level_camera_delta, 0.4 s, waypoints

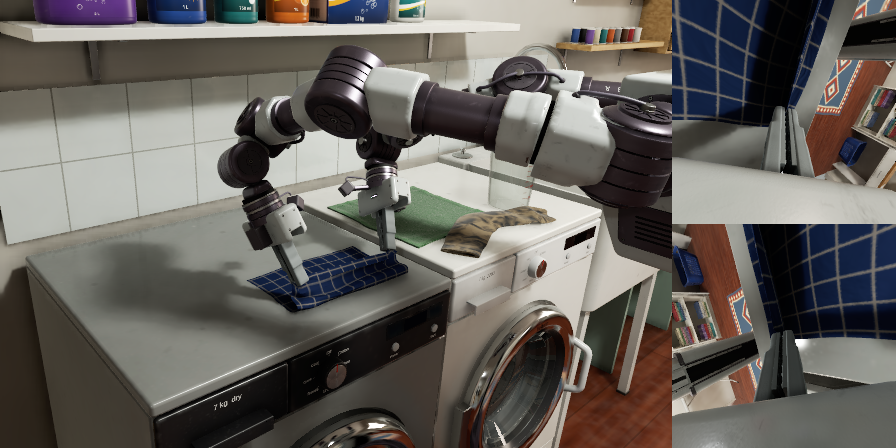R 116 463 1035, 9 79 -61, -58 54 62, 2. L -41 464 889, 45 87 -19, 61 -45 -65, 2. Camera 1345, 1 36 93, 100 -3 0

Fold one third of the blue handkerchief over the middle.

R508490495501500500530 L505491492500500500531
